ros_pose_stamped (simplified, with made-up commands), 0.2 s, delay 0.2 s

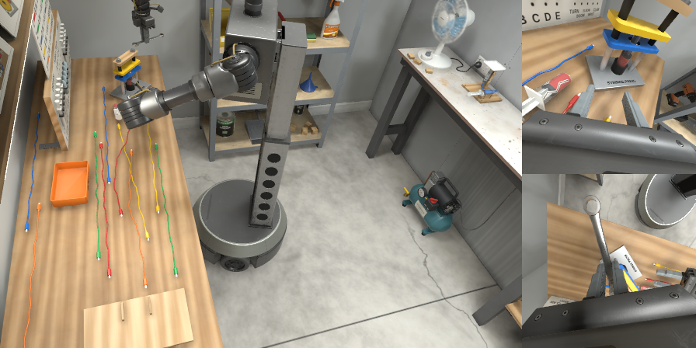R 539 -306 1076, 0 0 -100, -75 66 0, 13. L 535 -76 922, 55 -69 -48, -72 -68 15, 50. Base. Camera 42 1392 2050, -6 -68 -73, -99 -4 12
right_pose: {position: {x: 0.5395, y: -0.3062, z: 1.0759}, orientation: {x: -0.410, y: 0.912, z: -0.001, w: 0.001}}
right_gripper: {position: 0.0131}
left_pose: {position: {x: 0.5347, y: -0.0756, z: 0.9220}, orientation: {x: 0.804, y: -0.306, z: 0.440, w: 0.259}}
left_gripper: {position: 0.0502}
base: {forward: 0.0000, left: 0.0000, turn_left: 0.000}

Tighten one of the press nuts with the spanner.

right_pose: {position: {x: 0.5386, y: -0.3062, z: 1.0756}, orientation: {x: -0.410, y: 0.912, z: 0.000, w: 0.001}}
right_gripper: {position: 0.0070}
left_pose: {position: {x: 0.5421, y: -0.1468, z: 0.8989}, orientation: {x: 0.779, y: -0.258, z: 0.536, w: 0.196}}
